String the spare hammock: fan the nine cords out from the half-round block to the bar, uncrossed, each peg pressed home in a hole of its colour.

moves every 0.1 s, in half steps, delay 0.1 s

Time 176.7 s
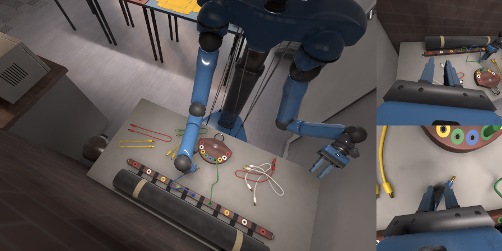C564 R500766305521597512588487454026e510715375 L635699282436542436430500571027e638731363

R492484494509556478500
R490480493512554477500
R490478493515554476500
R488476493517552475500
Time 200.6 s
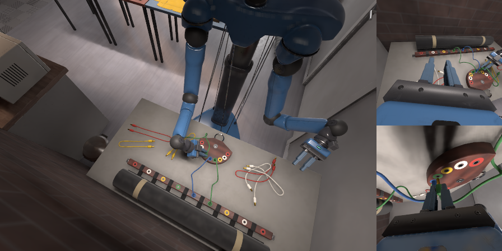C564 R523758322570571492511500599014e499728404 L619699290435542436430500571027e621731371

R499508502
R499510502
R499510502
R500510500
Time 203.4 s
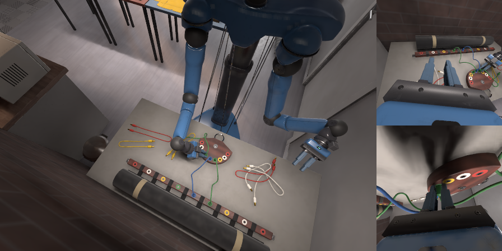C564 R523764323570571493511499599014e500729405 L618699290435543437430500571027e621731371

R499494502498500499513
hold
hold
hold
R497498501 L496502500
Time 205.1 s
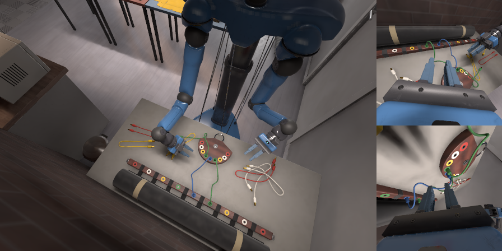C564 R498744320567571477561466572027e491727403 L566716308425547454445493583027e604735400

R466476494530552485500 L402540575509532495500
R465476496530554485500 L403540578507532494500
R465476496531554483500 L405542579507532494500
R464476498529552482500 L407542580504534495500
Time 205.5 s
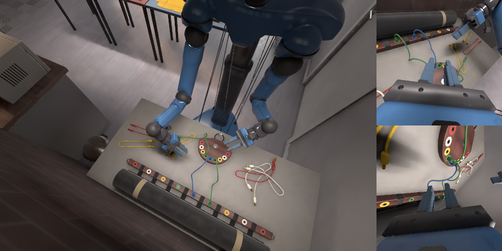C564 R490739319563570467577446533027e489726404 L544724325419552474464490593027e608734407

R464474498528552480500 L408544578502534494500
R463474499527552479500 L408546576501534492500
R463474499527552479500 L406548571499532491500
R462474501526552476500 L404550565497528492500
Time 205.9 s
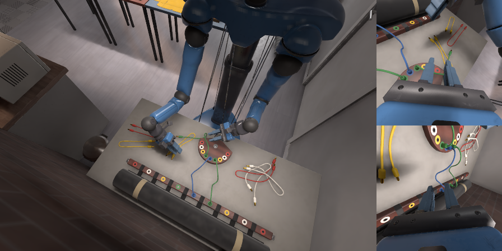C564 R482733319559569458572432489027e486726405 L524734342418557496488489599027e613734404

R464472502524552474500 L402552556495526491500
R463472504524550474500 L400556546495522491500
R463474504523550473500 L396560534493516491500
R463474504522550470500 L398562519489512491500
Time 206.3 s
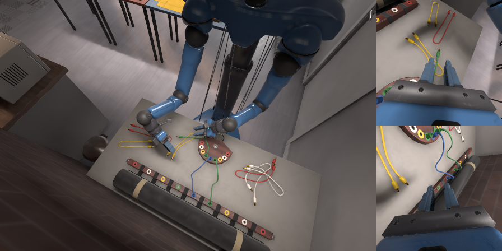C564 R474727319553567449546426451027e484726406 L503746354423563509506493600027e608735394

R465472506522550468500 L414556502489504491500
R466472507522550468500 L439548489491500492500
R468474508521550467500 L469536491494500493500
R467472510519550467500 L490526498498500495500
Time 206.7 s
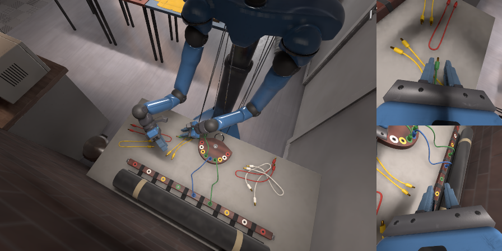C564 R465722320547565440505431428027e481726407 L484759356428569508511500599027e596735387

R467474510517548466500 L499514502
R467474512518548464500 L499506502
R468476514518548462500
R468478514516548463500
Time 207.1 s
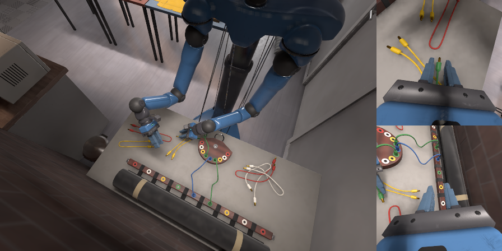C564 R458716323540562433460446426027e479726409 L483762356429570507511500599027e595735387

R466480514514546462500
R468480514515546461500
R471480518514546458500
R475484518513544460500
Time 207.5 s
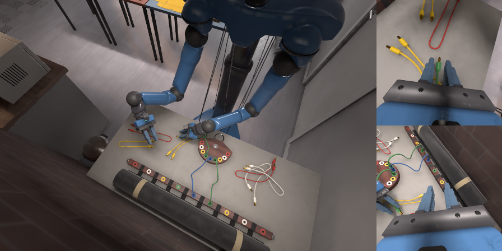C564 R451711326533560427423472442027e478726411 L483763356429570507511500599027e595735387

R481488514511536465500
R489490510507526473500
R495494507504514486500
hold
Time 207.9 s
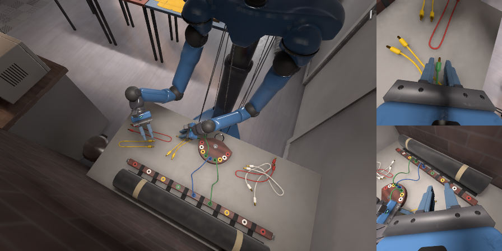C564 R446708329528558423406498465027e477726413 L483763356429570507511500599027e595735387

R500500500500500500500
hold
L500502500
L499518502501500498500
L498536506501498498500
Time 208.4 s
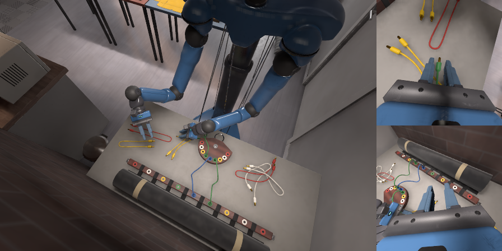C564 R446708329527558423406500467027e477726413 L483763356429570507511500599027e595735387

L498536504
L499530502
L500520500
L502512501
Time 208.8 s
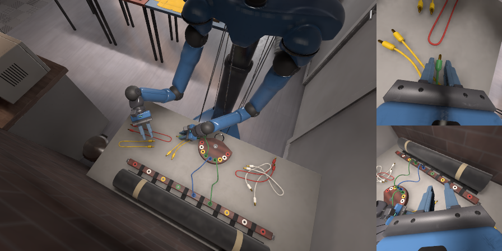C564 R446708329527558423406500467027e477726413 L482770357430571507510500600027e595735387

hold
hold
L500500500
hold
L500500500500500500473
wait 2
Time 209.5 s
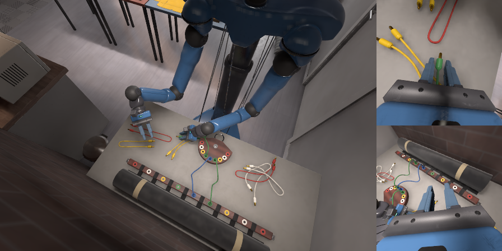C564 R446708329527558423406500467027e477726413 L483772357430571507510500600027e596735387

hold
hold
hold
hold
hold
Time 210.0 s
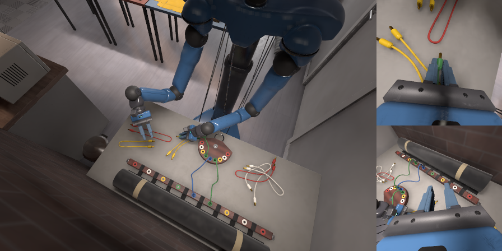C564 R446708329527558423406500467027e477726413 L483772357430571507510500600014e596735387

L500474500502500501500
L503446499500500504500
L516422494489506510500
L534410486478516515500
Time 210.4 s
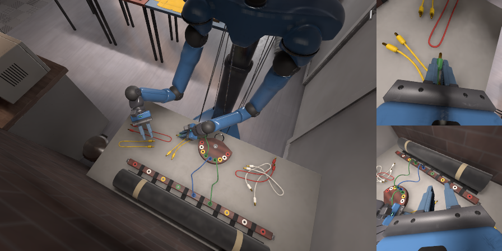C564 R446708329527558423406500467027e477726413 L483764356428569507511501599014e596735387

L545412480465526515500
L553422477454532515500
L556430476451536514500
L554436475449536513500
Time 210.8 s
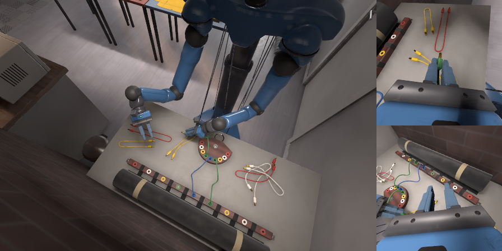C564 R446708329527558423406500467027e477726413 L494746352422562503529531591015e603735390

L555442474449534513500
L555444474448532510500
L557444474446532509500
L558442473446532509500
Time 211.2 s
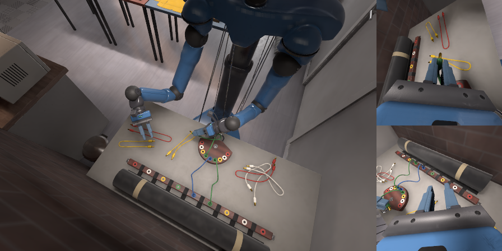C564 R446708329527558423406500467027e477726413 L506732346417556501544565561014e607735394

L555446474446532509500
L550452474445530507500
L546456474446530505500
L543460475446530505500
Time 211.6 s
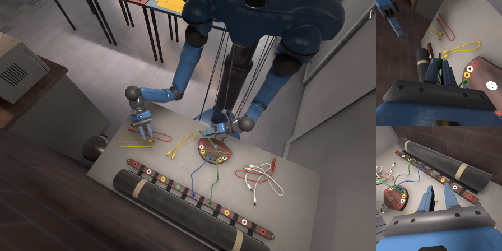C564 R446708329527558423406500467027e477726413 L518721341414550499549585518014e608735396

L539464475444528504500
L536466476445528502500
L535468474445530502500
L536472472443530501500
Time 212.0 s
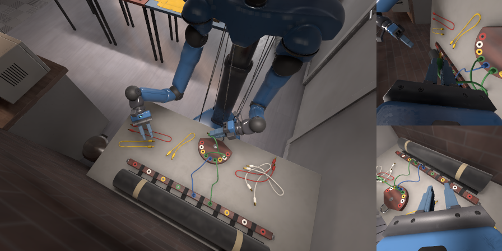C564 R446708329527558423406500467027e477726413 L527713335412547498546584470014e606735394

L536474468444528500500
L534476462444528500500
L534480456444528500500
L535486450444528498500
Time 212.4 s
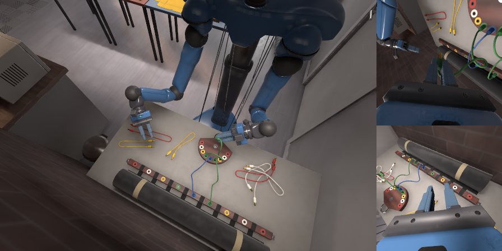C564 R446708329527558423406500467027e477726413 L535707327411546497534562429014e603735387

L533492444444528498500
L529498438445530496500
L521504431446530494500
L511510424449530493500
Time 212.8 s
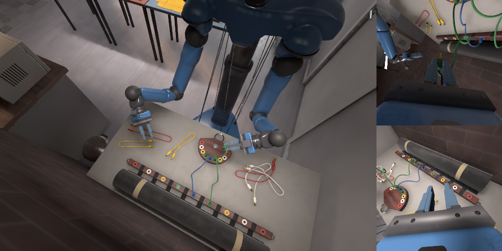C564 R446708329527558423406500467027e477726413 L542706314411546498515525404014e602734375

L489524410463524490500
L461534403479516489500
L430542415489510484500
L404546435496506483500
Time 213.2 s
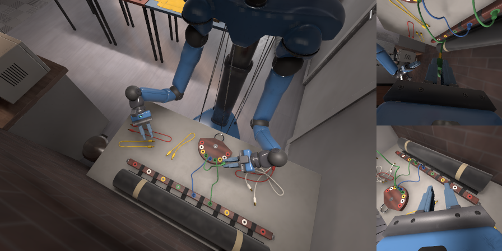C564 R446708329527558423406500467027e477726413 L537712295415552501499501400014e599729359

L389548454498506484500
L387548464498506484500
L387552469498504484500
L388558471499504487500
